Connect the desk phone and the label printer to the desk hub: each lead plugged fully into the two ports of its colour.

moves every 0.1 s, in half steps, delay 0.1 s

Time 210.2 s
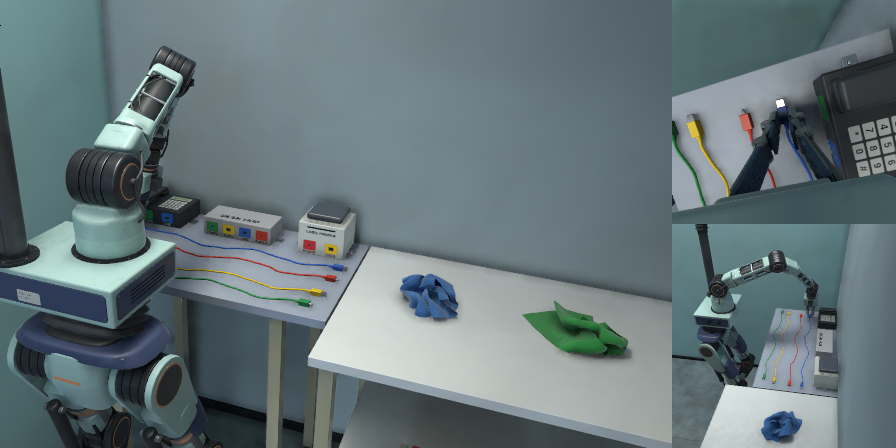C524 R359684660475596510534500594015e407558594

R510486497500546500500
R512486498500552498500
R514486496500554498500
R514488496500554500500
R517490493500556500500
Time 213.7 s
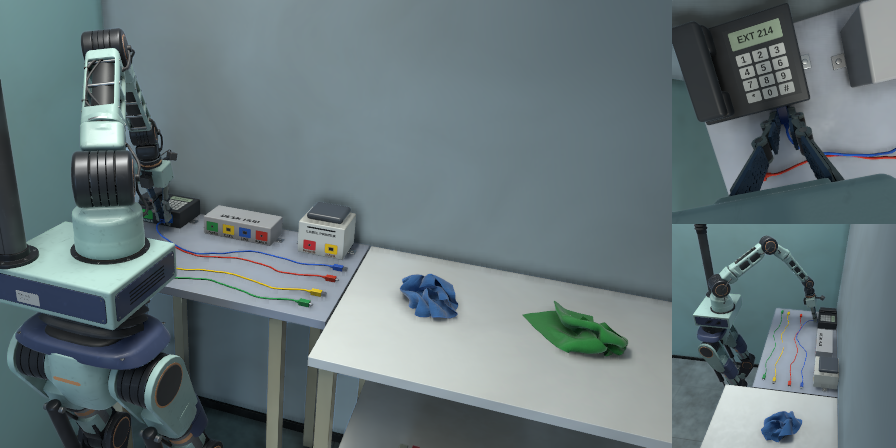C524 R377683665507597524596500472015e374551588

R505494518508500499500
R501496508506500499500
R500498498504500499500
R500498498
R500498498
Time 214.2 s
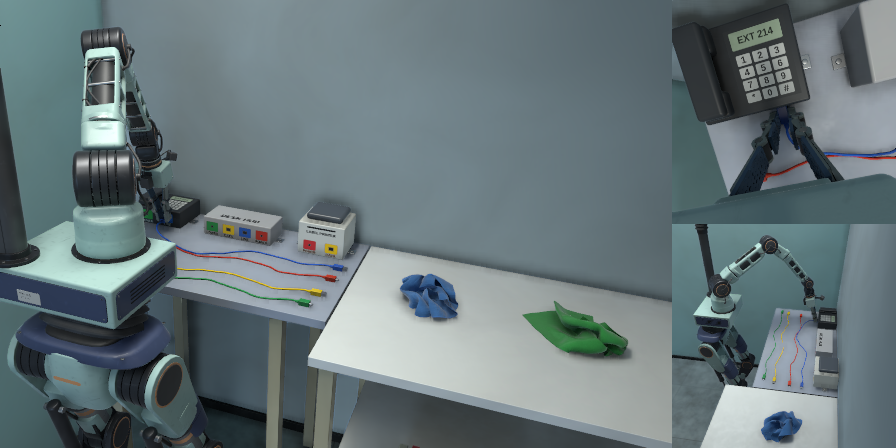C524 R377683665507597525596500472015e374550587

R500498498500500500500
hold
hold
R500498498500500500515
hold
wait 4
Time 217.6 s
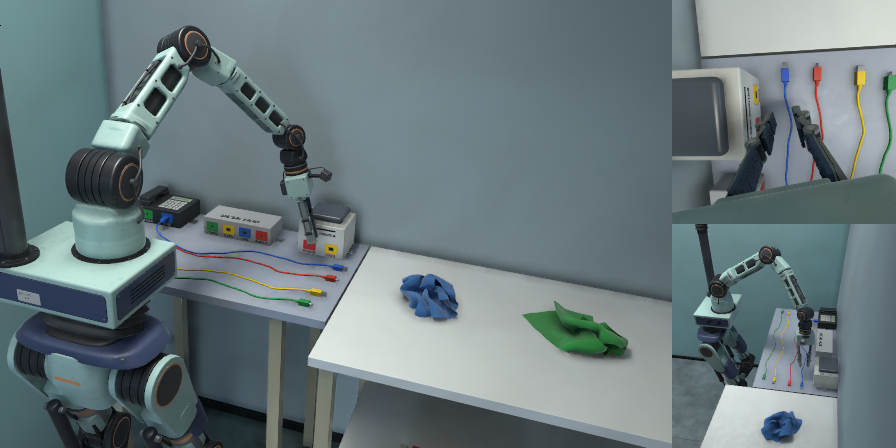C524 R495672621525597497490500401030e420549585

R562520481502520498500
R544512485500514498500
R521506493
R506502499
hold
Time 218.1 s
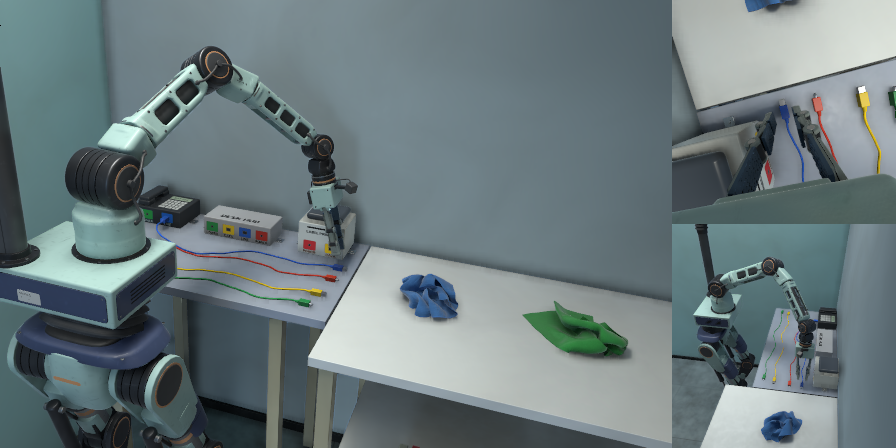C524 R511676616524597492472500404030e429559587

hold
R498514500
R498532502502502500500
R498546502
R500548502
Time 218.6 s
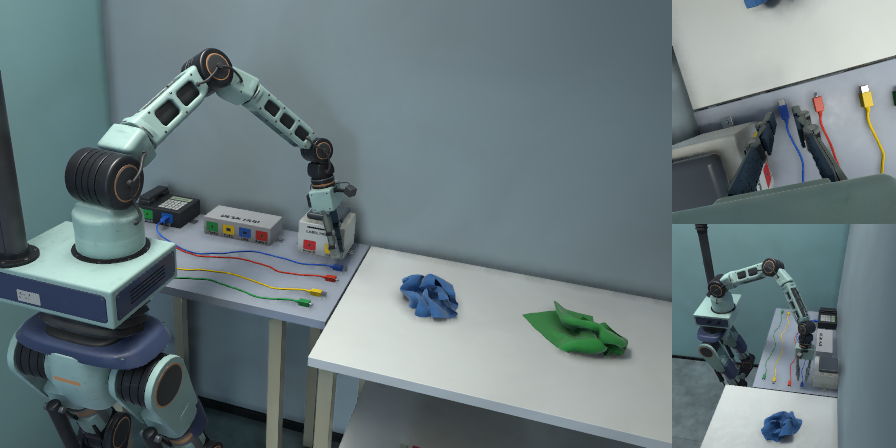C524 R510680616525597493471500404030e430560588

R500540500
R500530500
R500514502
hold
R500500500
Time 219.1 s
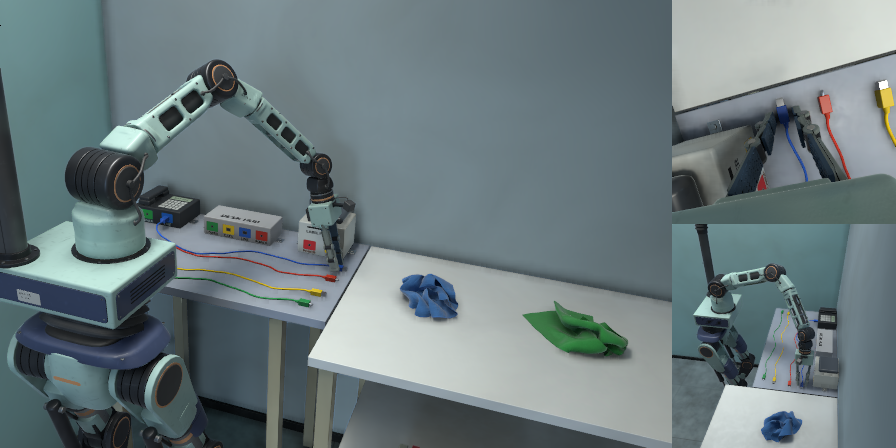C524 R510689616525597493471500404030e432566590

R500500498500500500470
hold
R500500500
hold
hold
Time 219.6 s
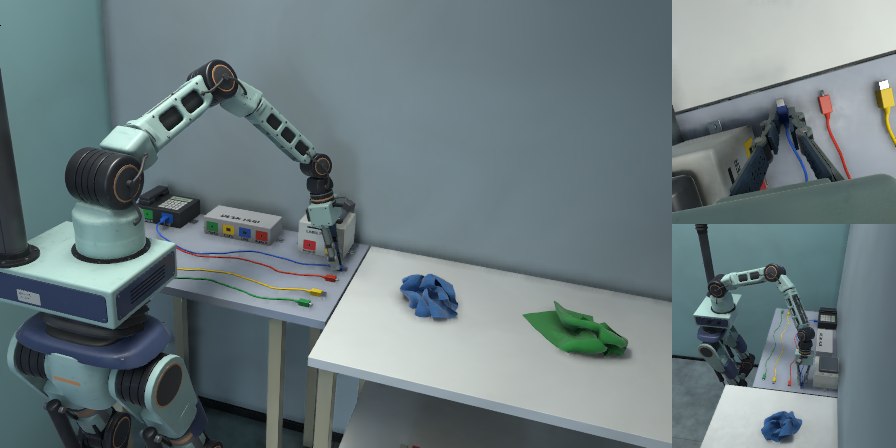C524 R510689616525597493471501404015e432566590

hold
hold
hold
R490482503500498500500
R481460505500492500500
R471440508500478500500
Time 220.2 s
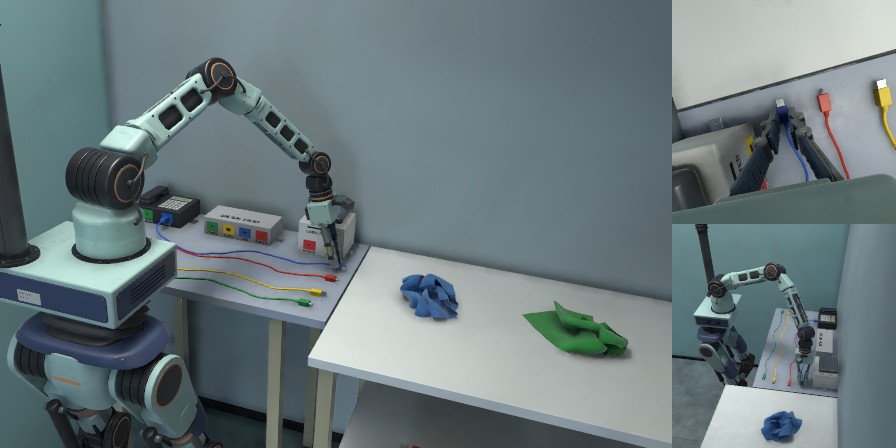C524 R509686617525597494472501404015e431565589

R461430510498464500500
R447424514498452500500
R432428516498446500500
R418444522498444500500
R409462526498446502500
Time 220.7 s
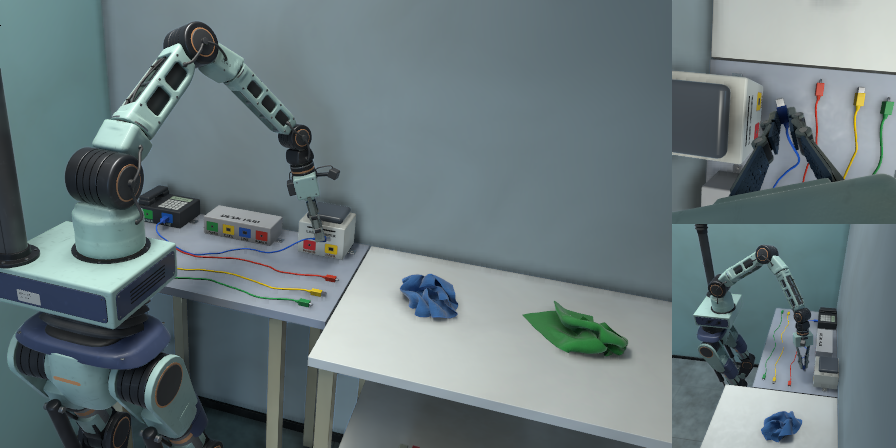C524 R495668620527596504512500401015e422545581

R401480527498444502500
R401494525500446502500
R399504527500446500500
R397510529498444500500
R399522529498444502500
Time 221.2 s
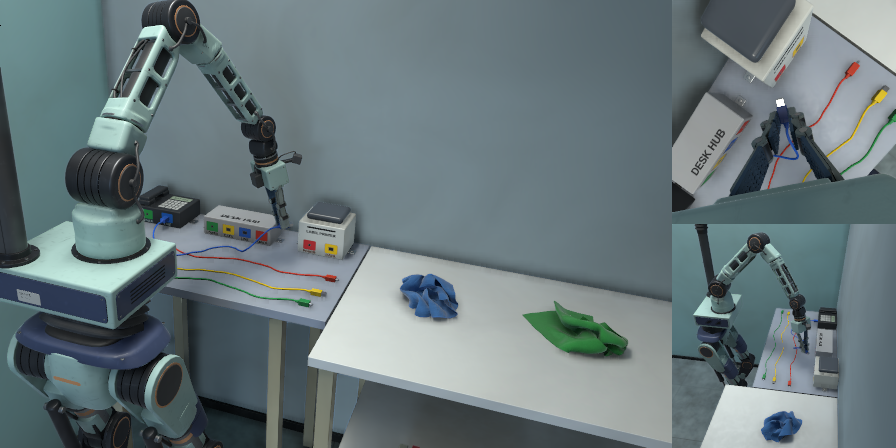C524 R468664627522596516560500420015e414532572

R405534526500446502500
R412548523500446502500
R418558522500446502500
R435558526500454502500
R449552528500464500500
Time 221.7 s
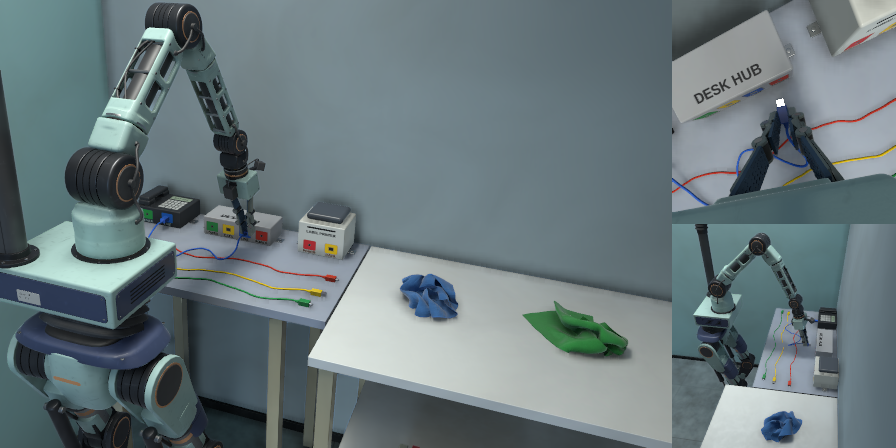C524 R444676634511597524591500460015e416534573

R472536528500480500500
R488522528
R498508516
R501502506
hold
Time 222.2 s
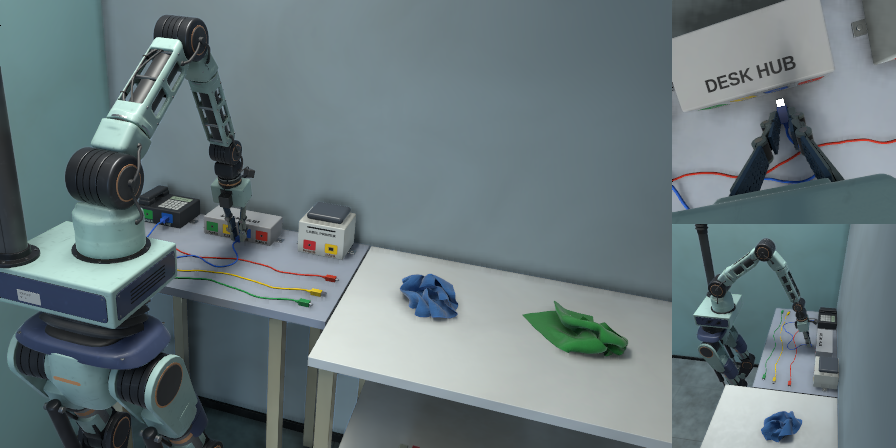C524 R438683640508597525596500471015e418540579

hold
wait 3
R502500500
hold
hold
hold
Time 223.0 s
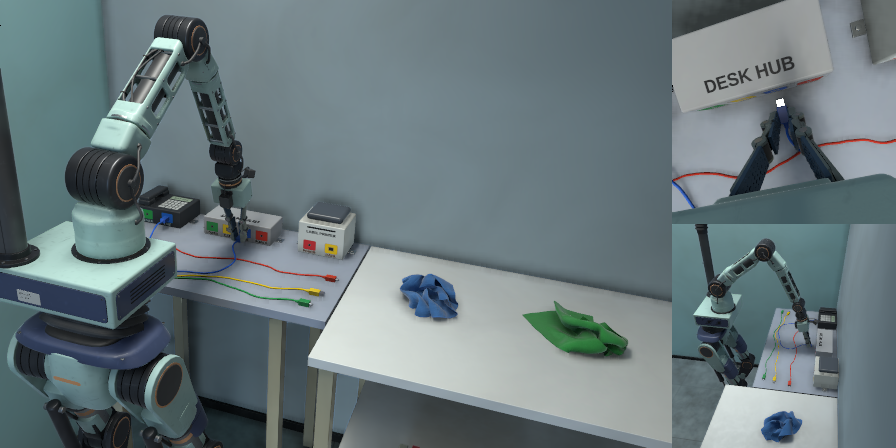C524 R439683640508597525596500471015e418541579

R499498506
R500496512
R502496514
R504498516
R504500516
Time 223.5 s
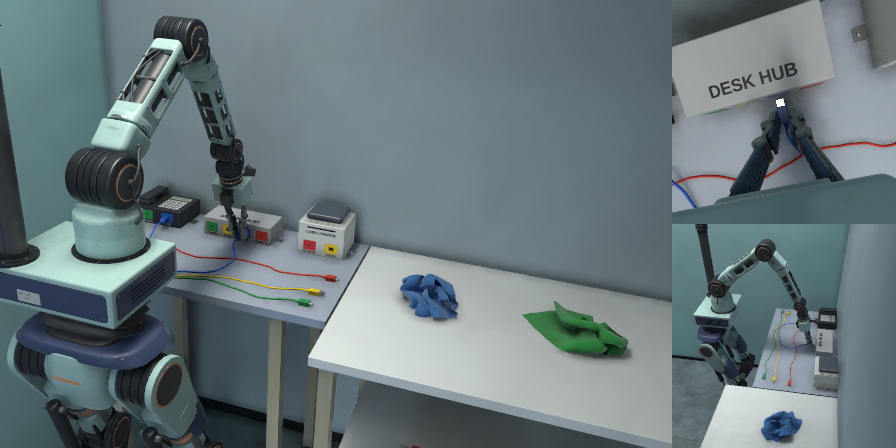C524 R439683642508597525596500471015e418541579

R505500519
R507498521502500500500
R507498523504500499500
R510496529506500499500
R511496533508500497500
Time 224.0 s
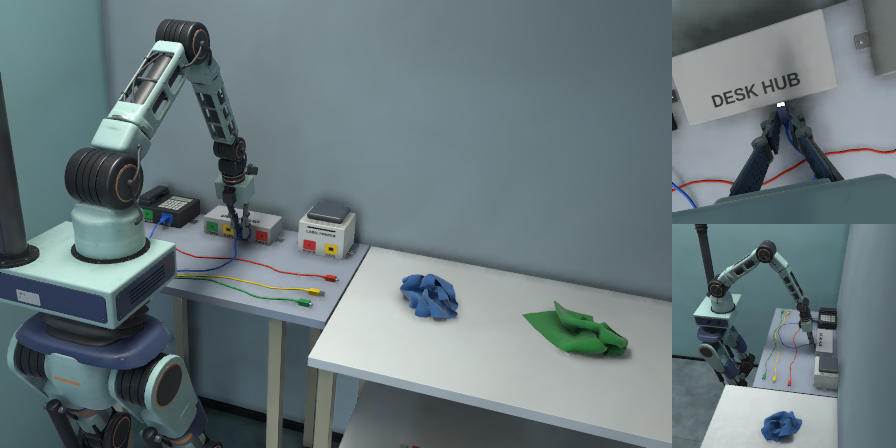C524 R440683645507597524596500471015e418543581

R512494541510500497500
R515492544512500496500
R514492540
R511492537
R508494529510500497500
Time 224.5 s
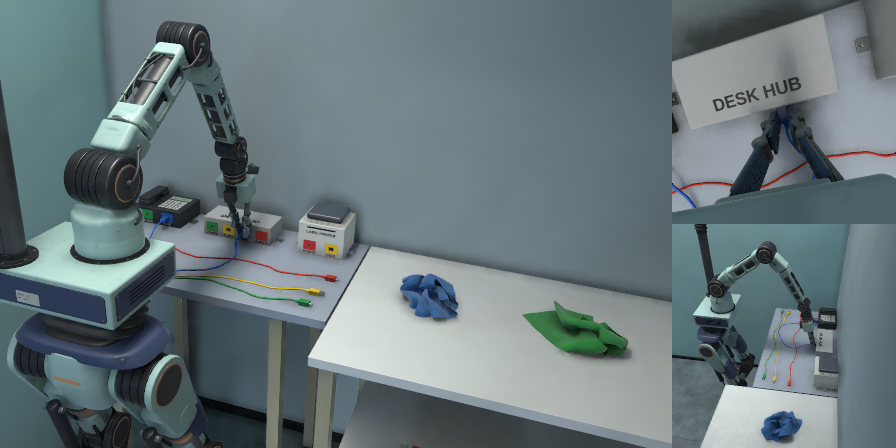C524 R440683646507597524596500472015e419544581

R507496517508500497500
R503498508506500497500
R500498500502500500500
R500498498
hold
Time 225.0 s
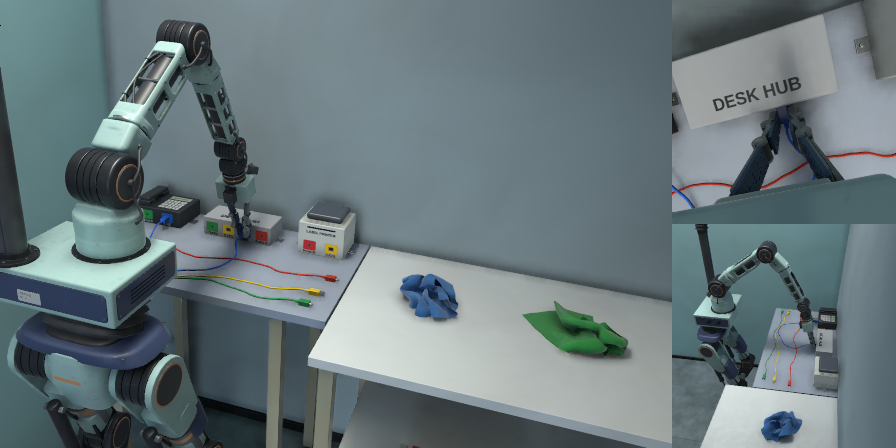C524 R440683646507597525596500472015e418543581

hold
R500498498500500500515
hold
hold
hold
hold
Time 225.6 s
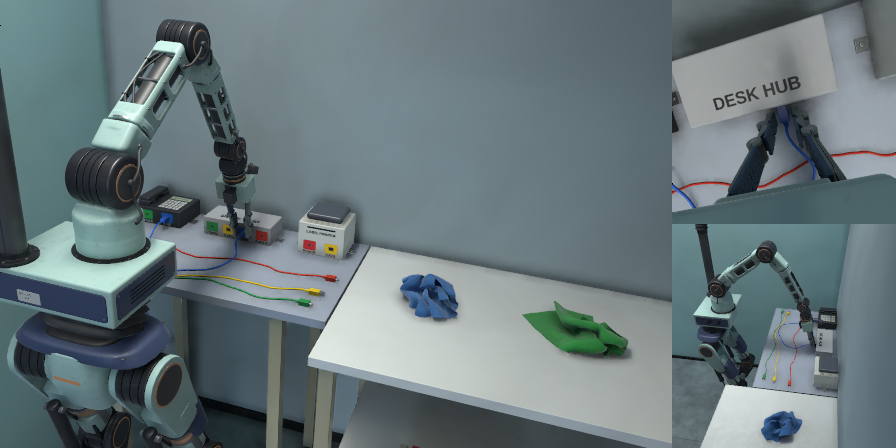C524 R440682646507597525596500472030e419543581

hold
R499490494
R498468484
R504450471500510500500
R516440459500526500500
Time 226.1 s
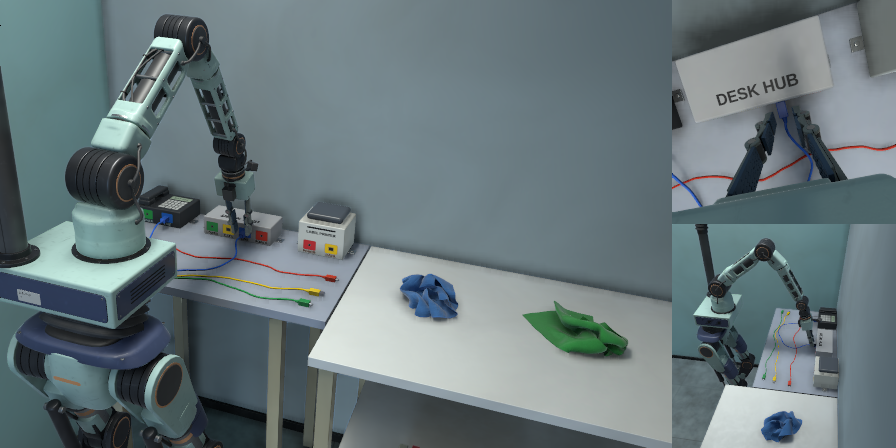C524 R440678644507597525596500471030e418540578

R535448450500538500500
R557464445500548500500
R575484445500552500500
R581496448498554500500
R586502451498554500500
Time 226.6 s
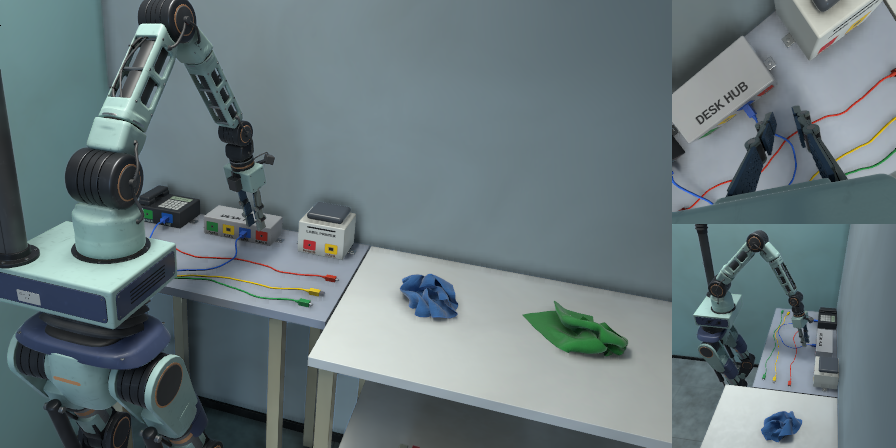C524 R454668630517596521576501436030e413531571

R584504451500554498500
R584504451500554498500
R584506451500554498500
R584508451500554500500
R584510451500554500500
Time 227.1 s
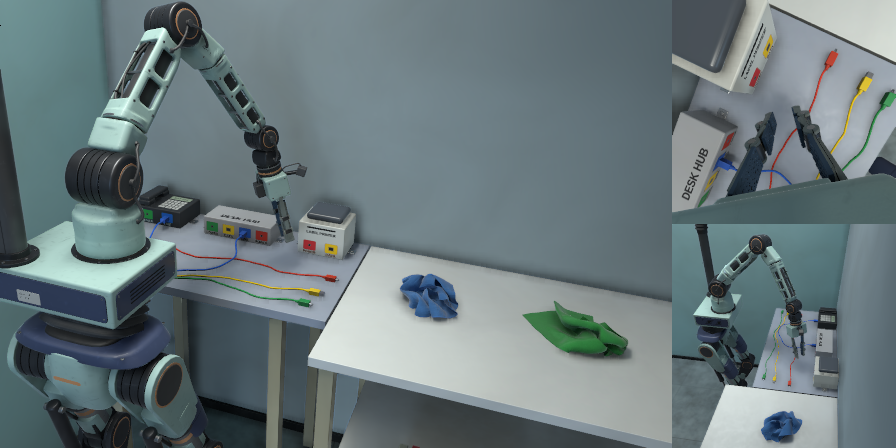C524 R477670617524597509535500406030e415534574

R582512452500552498500
R582516452498552498500
R576518454500548500500
R567520460500544500500
R552518468500536498500
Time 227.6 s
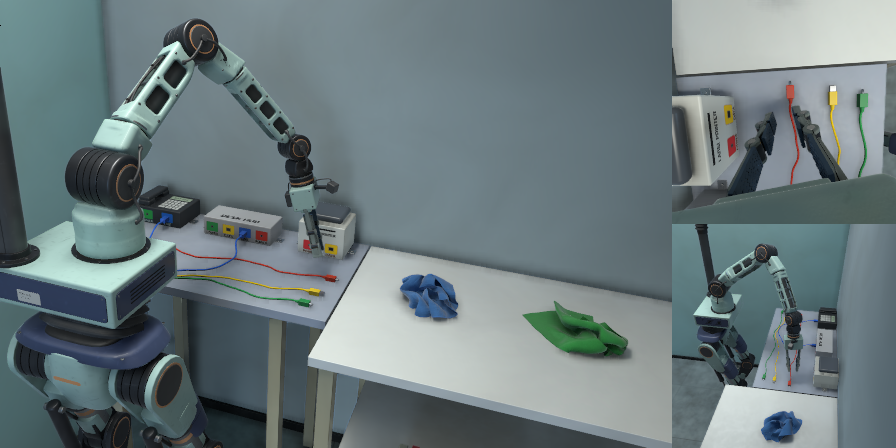C524 R500674603525597496483500401030e424546581

R537512478500524498500
R523506489500514498500
hold
R500502500
R498500500500500500500
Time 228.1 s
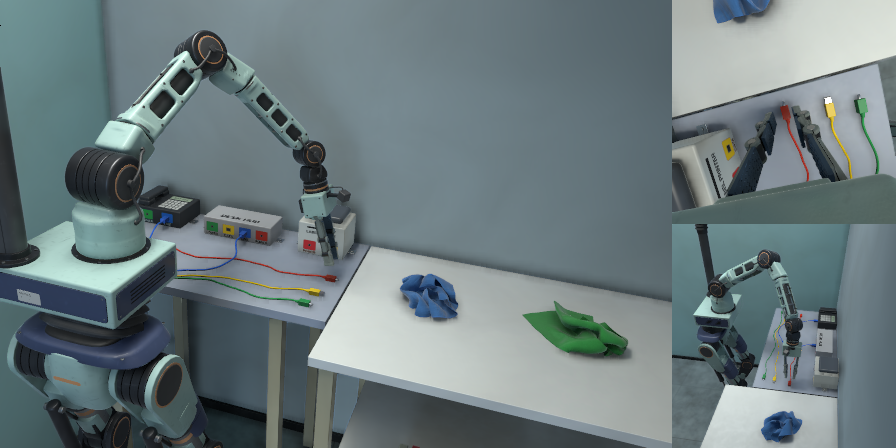C524 R506676600525596492471499404030e427550583

hold
hold
R500516500
R500532500
R500546500502500500500
R498550500
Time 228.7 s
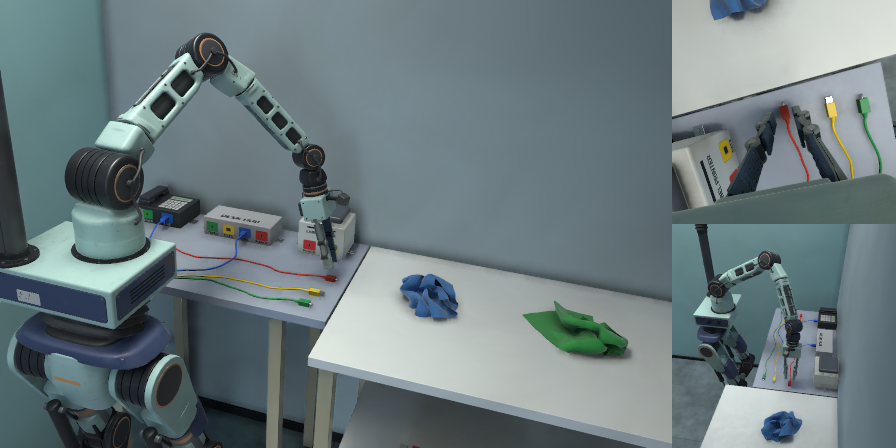C524 R505680600525597492471499404030e428552583

R498542498
R500530500
R502514500
hold
hold
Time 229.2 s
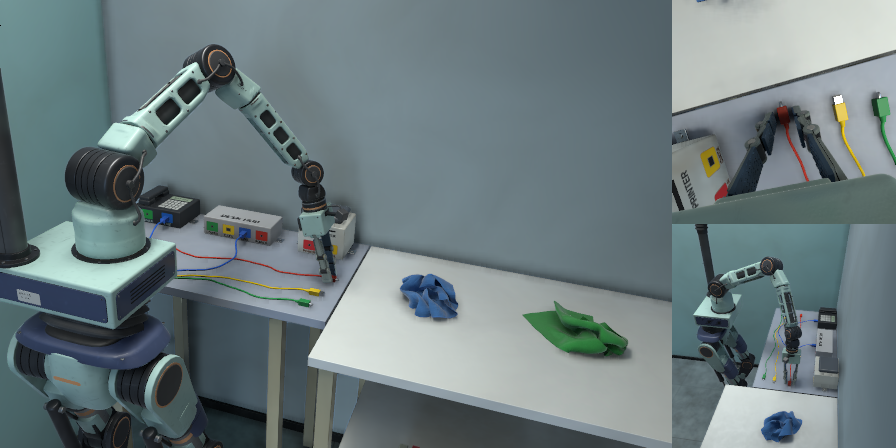C524 R505689600525597493471500404030e431557585

R498500500500500500470
hold
hold
hold
hold
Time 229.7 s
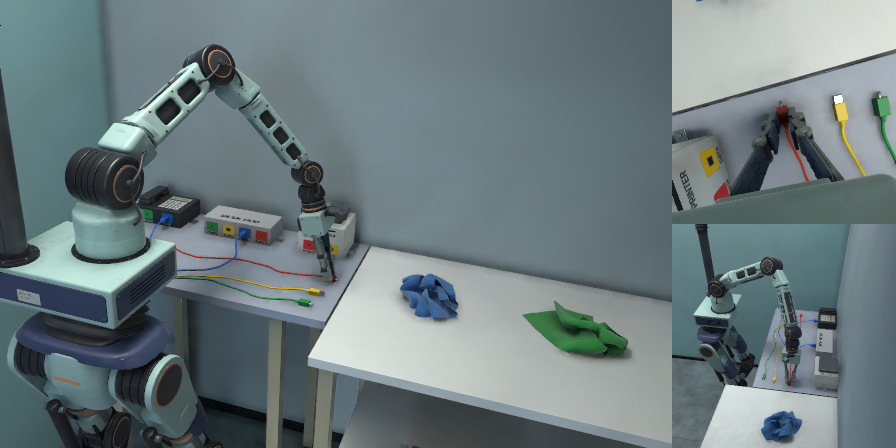C524 R505689600525597493471500404015e431557585

hold
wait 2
R495484507500498500500
R490468514500492500500
R488464514500478500500
R490470512500462500500
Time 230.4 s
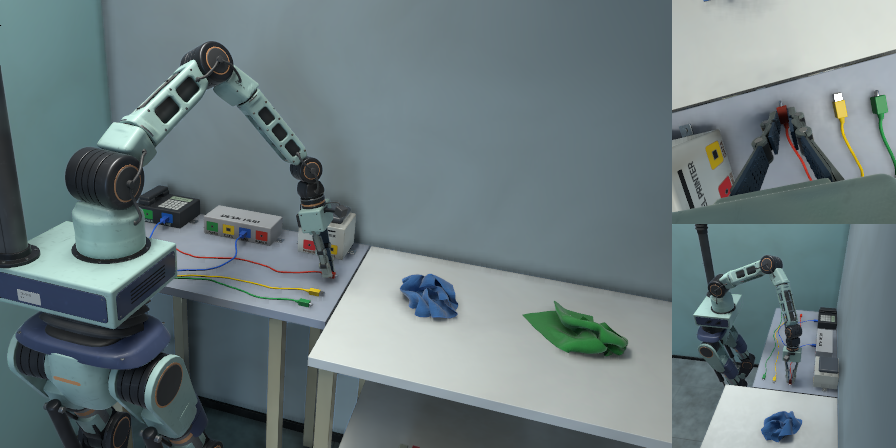C524 R504685602525597494475500403015e429553584

R488474514498452502500
R484472516498448502500
R483474519500446500500
R481476521500444500500
R477484524500444502500
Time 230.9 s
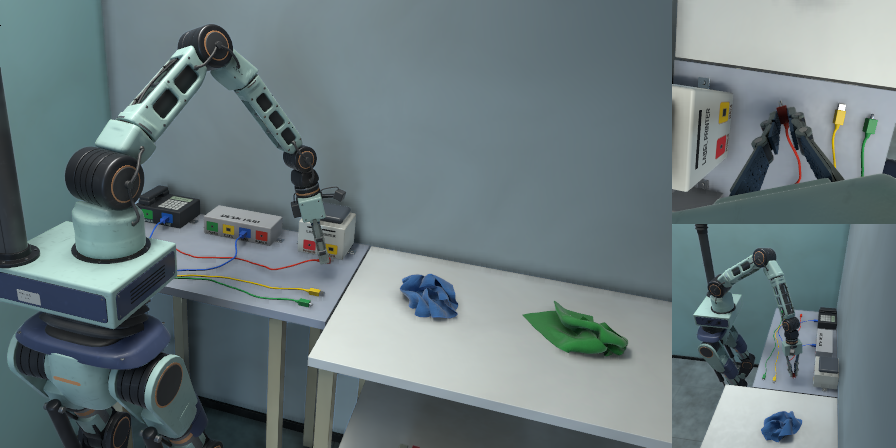C524 R500678606526597504517500401015e431544576

R476490528500444502500
R476498528500446500500
R474504528500444500500
R474510528500444500500
R476514526500444502500
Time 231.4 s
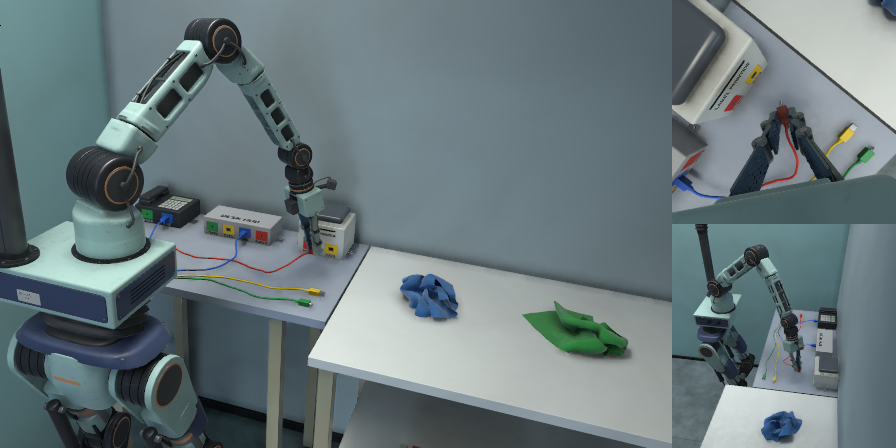C524 R494676613520597516564500423015e438539566

R477518526500444502500
R479520523500448502500
R483522523500456500500
R490520526500464500500
R496516531500478500500
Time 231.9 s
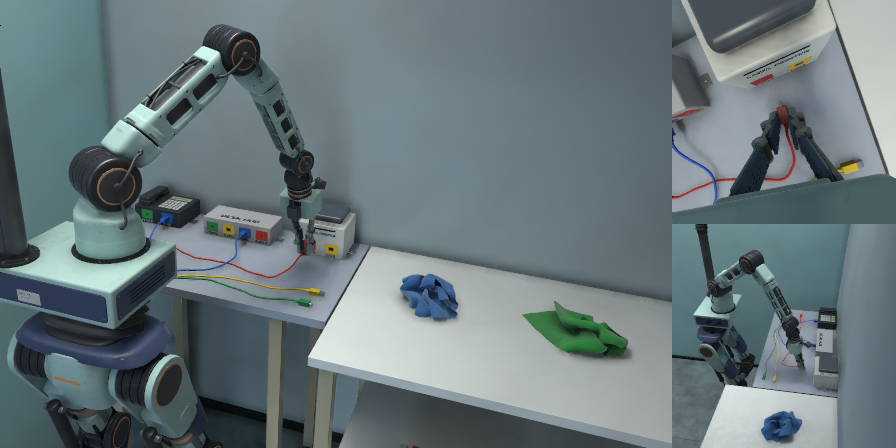C524 R488680620510597524593500462015e448543560

R502512530
R501508520
hold
hold
hold
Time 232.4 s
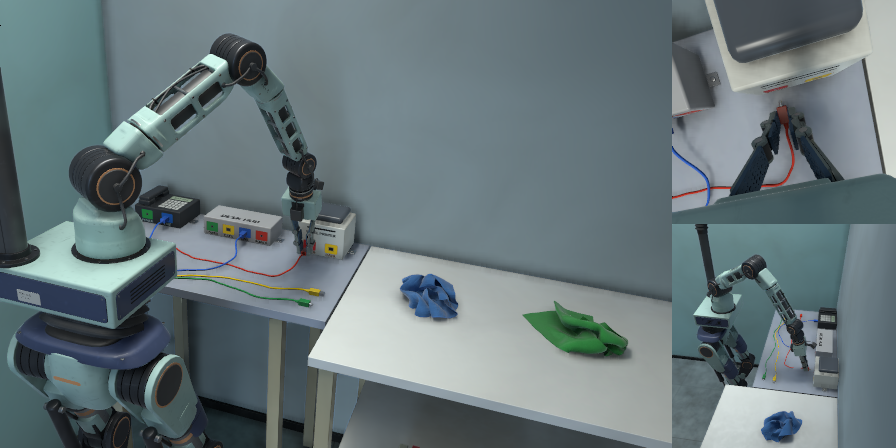C524 R488683626507597524596500471015e451547563

R501498506
R502496512
R502496512
R502496512
R502498514
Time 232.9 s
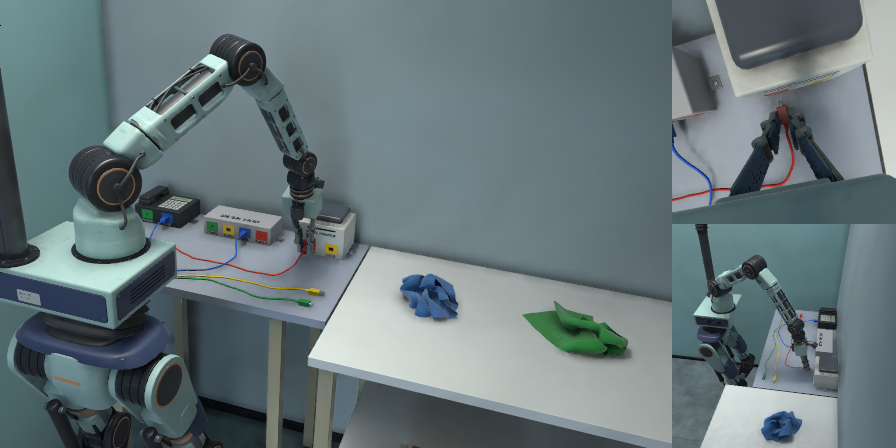C524 R488683627507597524596500471015e450548563

R504500514
R504500516
R507498517
R507498517502502500500
R507498521506502497500
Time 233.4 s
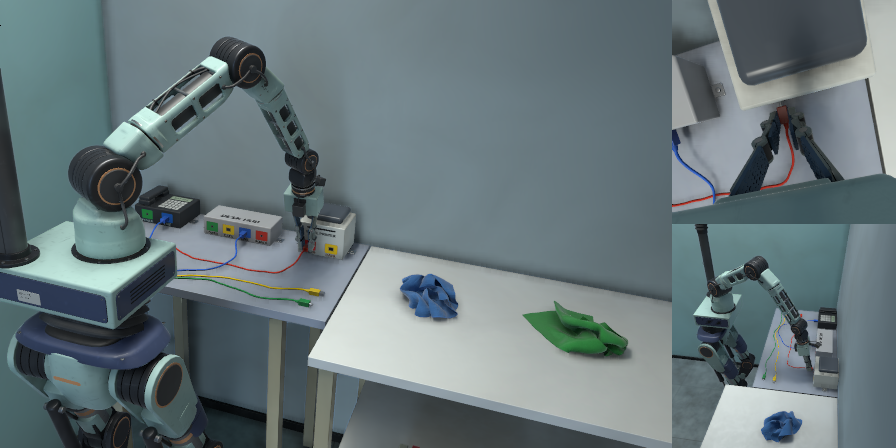C524 R489682631507597524596500471015e450549565

R510496527
R511494533508500497500
R514492538510500497500
R514492542511500494500
hold
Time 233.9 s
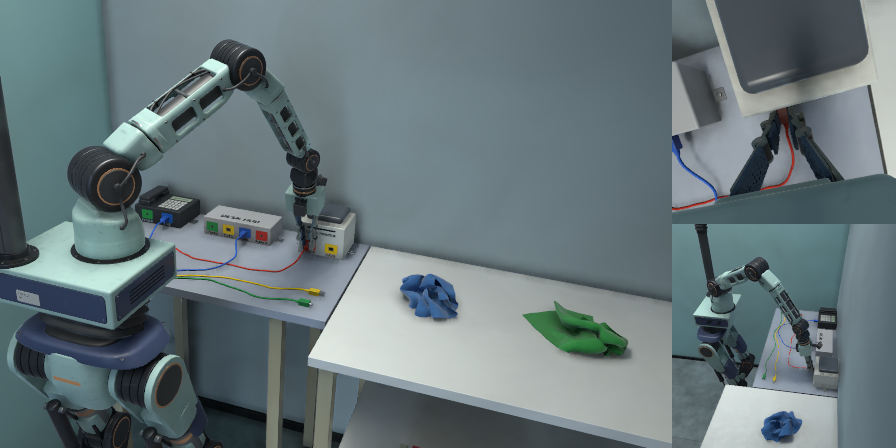C524 R489683632507597524596501470015e450551566

hold
R510492527507500495500
R507494517506500497500
R503496508504500497500
R500496498
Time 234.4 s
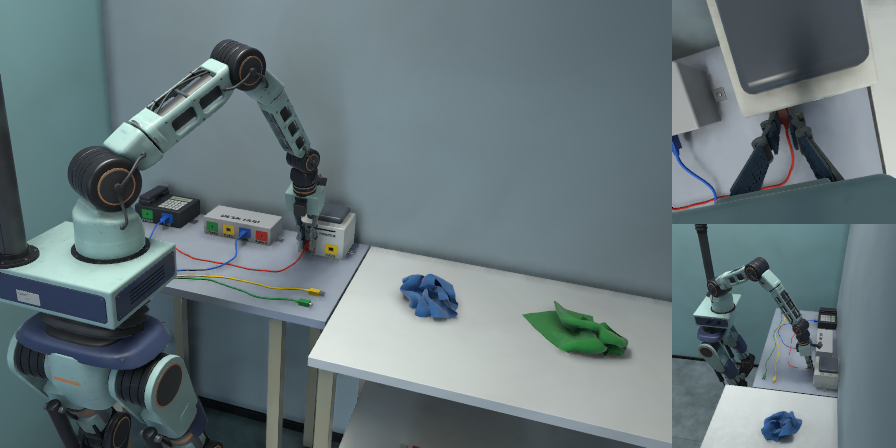C524 R489683632507597524596500471015e450551566

R500496498502500498500
R500496498
hold
hold
R500500500
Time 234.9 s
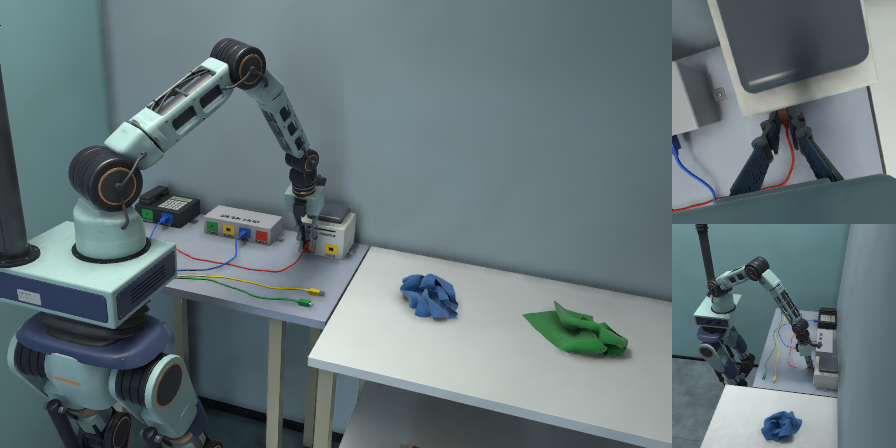C524 R489683632508597525596500471015e450550566

hold
hold
hold
R500500498500500500515
hold
hold
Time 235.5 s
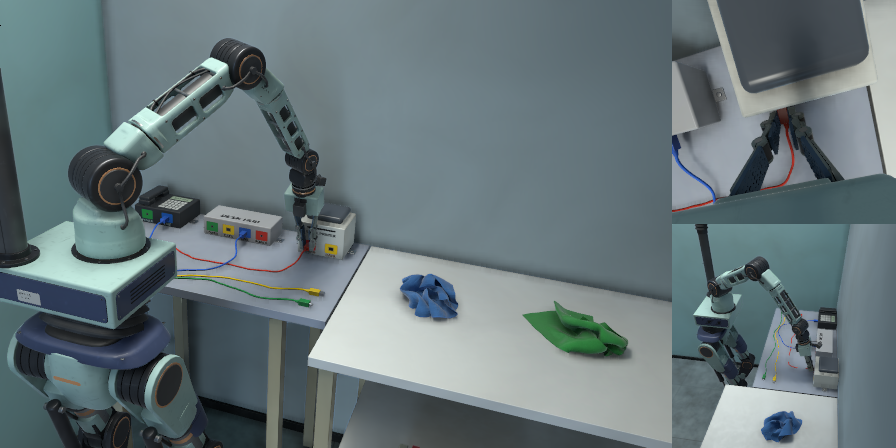C524 R489683632508597525596500471017e450550566

hold
R497490496
R494470487
R479448479500496500500
R452434475500484500500
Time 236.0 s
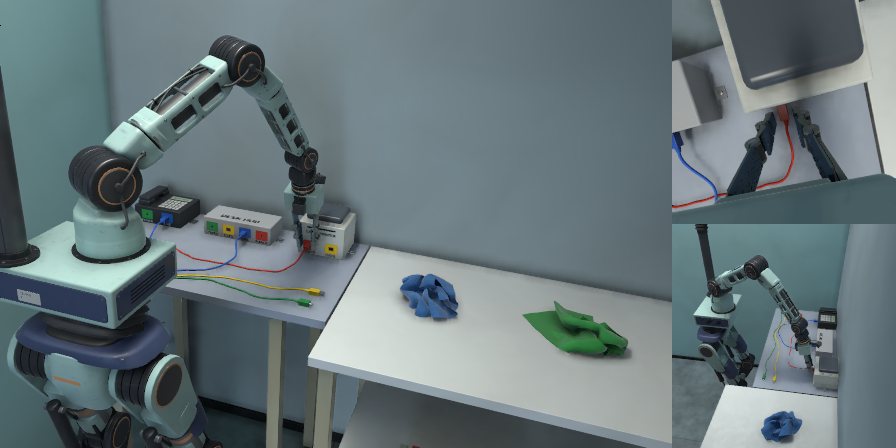C524 R489680631508597525596500471030e449547565

R420440481500470502500
R393466500498462502500
R377490514498460500500
R370500521498458500500
R370502521500458502500
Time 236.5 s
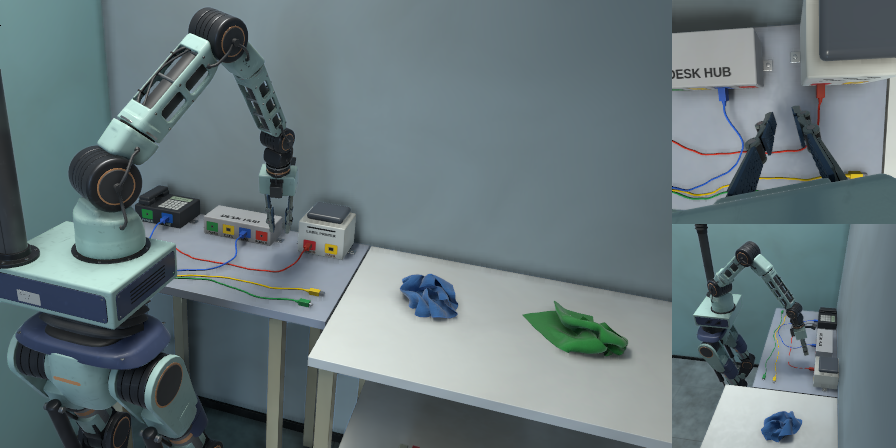C524 R466668629501597526600499497030e440534558

R372504521500458502500
R372504523500458502500
R372502523498458500500
R370502523498456500500
R372504521500458502500
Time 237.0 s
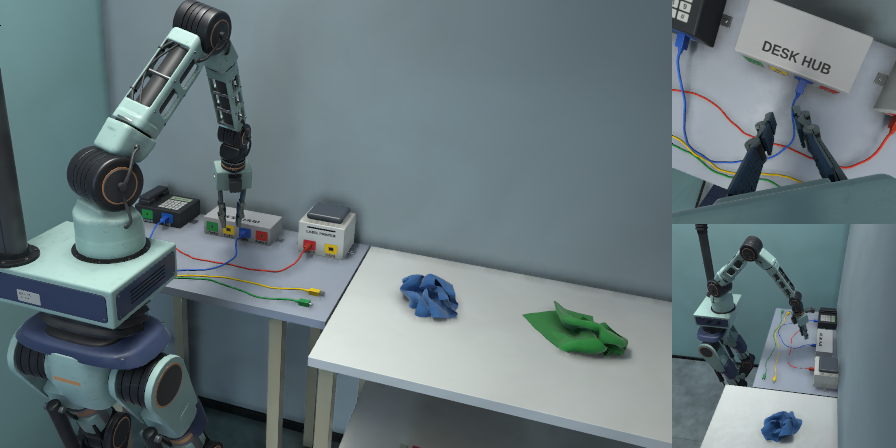C524 R427669635490597524592499540030e429532564

R370504521500458502500
R370502521500456502500
R370502523500458502500
R372504521500458500500
R370508521500458500500
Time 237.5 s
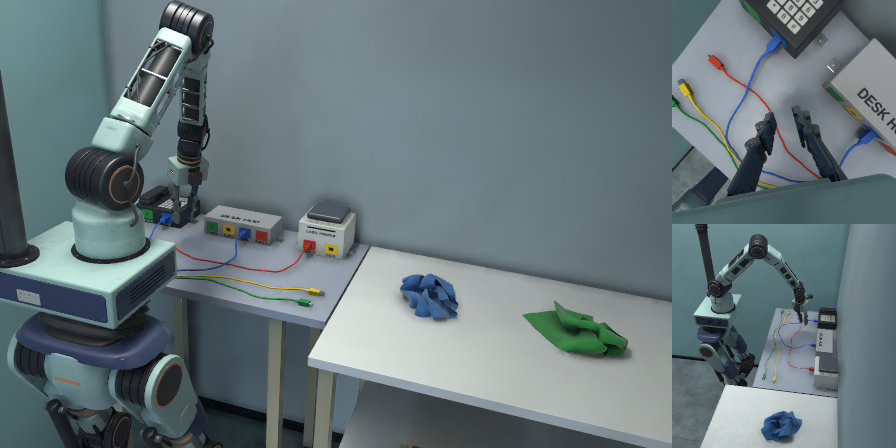C524 R396670640482597519572500570030e422535571

R370514521500458502500
R378518522500460502500
R392522520500464500500
R409522513500468500500
R435520510500478502500
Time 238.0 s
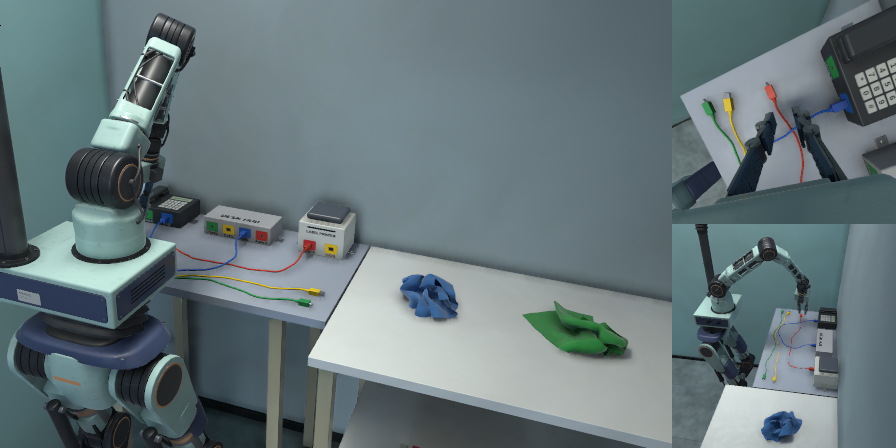C524 R362673645477597510541500591030e410543584

R463512508502486502500
R482506503
hold
hold
hold
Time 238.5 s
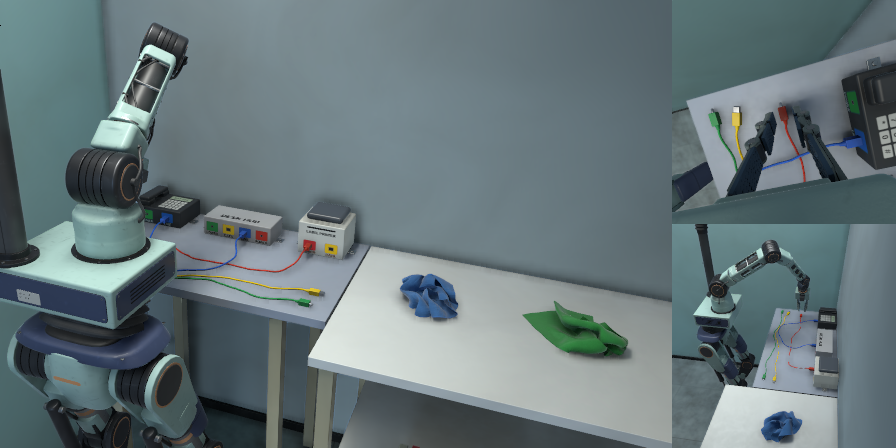C524 R352676646475597508529500596030e406548588

hold
hold
R500498502
hold
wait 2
R499516496
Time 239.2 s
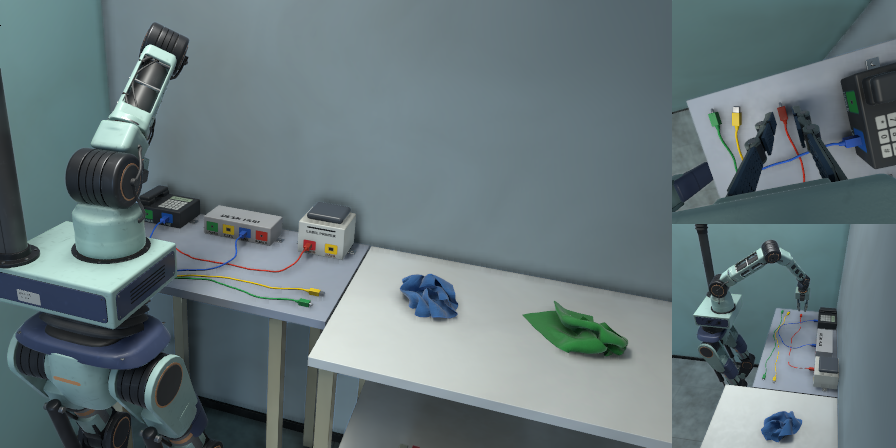C524 R352676646475596508529500596030e406548588

R499530494
R499544492498500498500
R501546494
R501540496
R500528500
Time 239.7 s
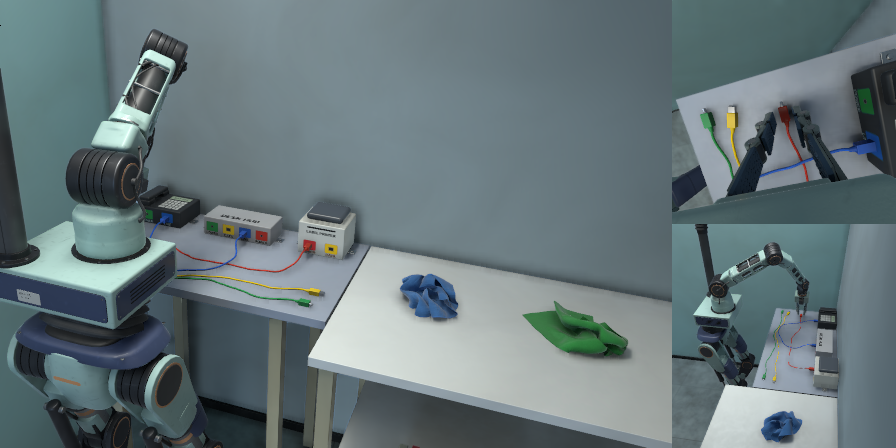C524 R352684645476597507529501596030e404553591

R500514500
hold
hold
R500500500500500500470
R500500500
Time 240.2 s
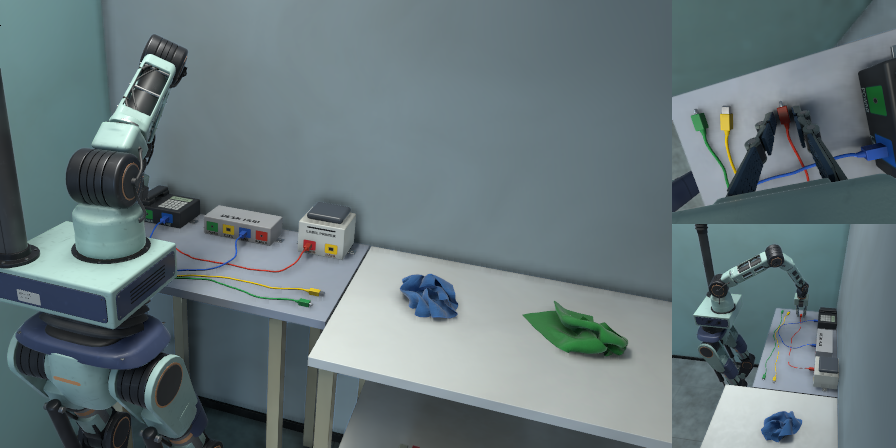C524 R352688645476597507529501596030e404555592

hold
hold
hold
hold
hold
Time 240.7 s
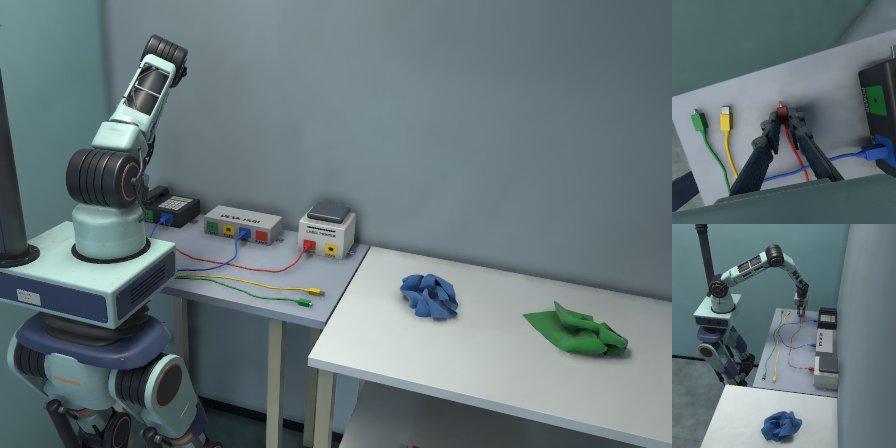C524 R352688645476597507529501596015e404555592

hold
R510480499500502500500
R522456497500508500500
R538428494500522500500
R554416494500538500500
R577414491500548500500
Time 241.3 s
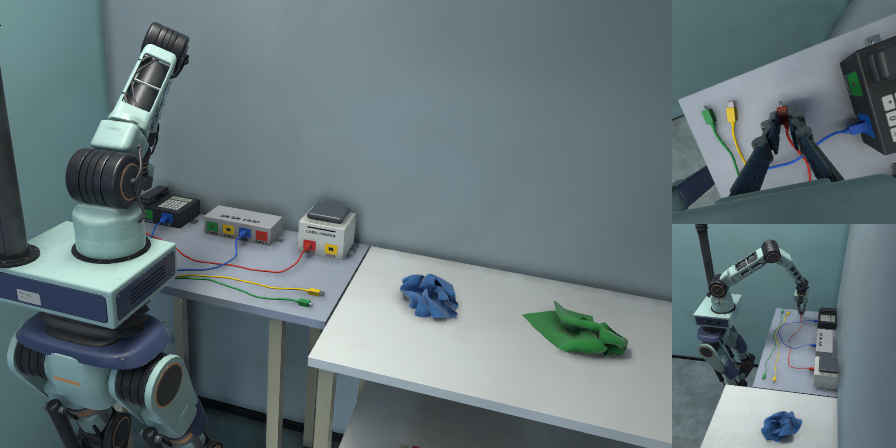C524 R358677644476597510540500591015e406548587

R599426485500552500500
R617450485498554500500
R627476483498556500500
R633494482498556500500
R633498482500554500500
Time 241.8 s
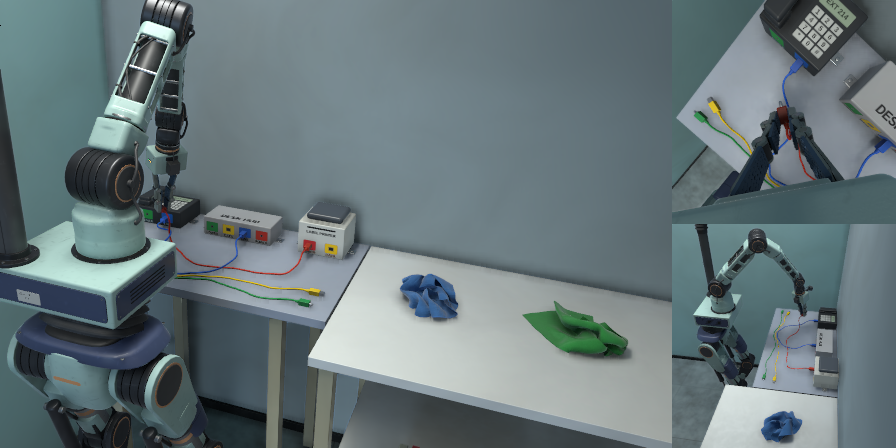C524 R388663640484597520580501561015e413531570

R631500481500554498500
R633502480500554498500
R631512481500554498500
R629524483500554498500
R621544484500556498500
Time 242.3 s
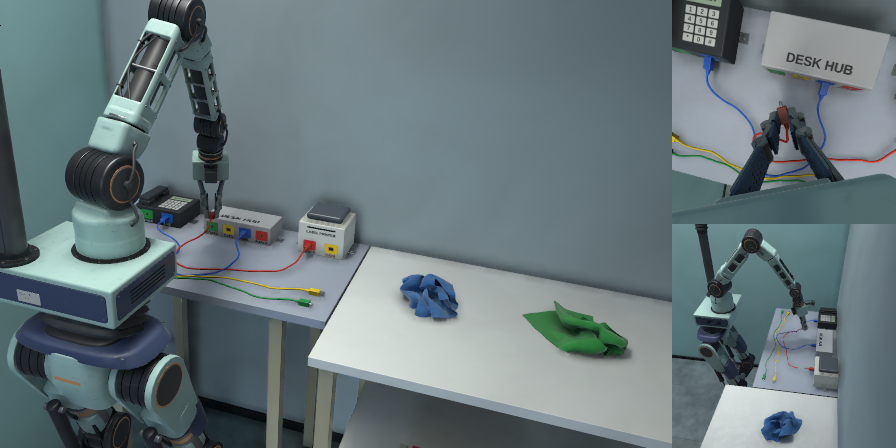C524 R423665636496597525599501514015e420528564

R611560486500554498500
R594566494500546498500
R575560503502536498500
R551544515502520498500
R527524520500506498500
